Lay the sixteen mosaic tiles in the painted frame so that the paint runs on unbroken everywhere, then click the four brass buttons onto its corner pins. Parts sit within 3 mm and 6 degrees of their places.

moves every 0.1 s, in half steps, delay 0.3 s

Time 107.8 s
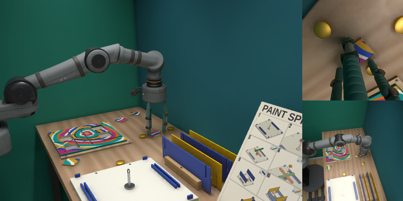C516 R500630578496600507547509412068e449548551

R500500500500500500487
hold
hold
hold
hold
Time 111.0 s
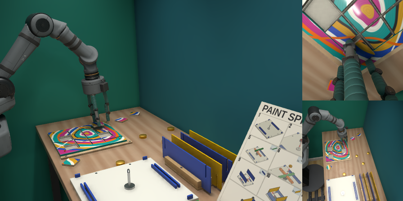C516 R439624600508600504412509454057e394514571

R502512501
R499510502500500500500
R500506500
R501504498
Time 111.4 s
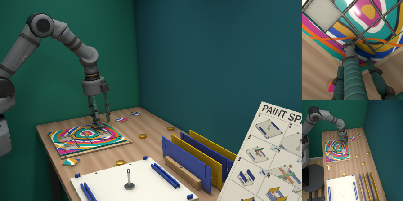C516 R439626599508600503412509454057e395515572

hold
R500502500500500500511
hold
hold
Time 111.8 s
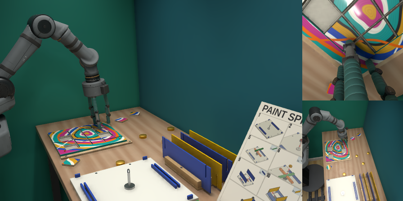C516 R439627599508600503412509454057e395516572

hold
hold
hold
R500494500
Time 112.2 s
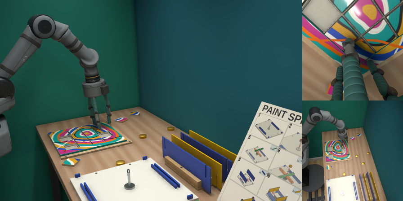C516 R439627600508600503412509454068e395516572

R500486500
R505478506500496500500
R512474516502492501500
R528470540506480500500
R544468563511466499500
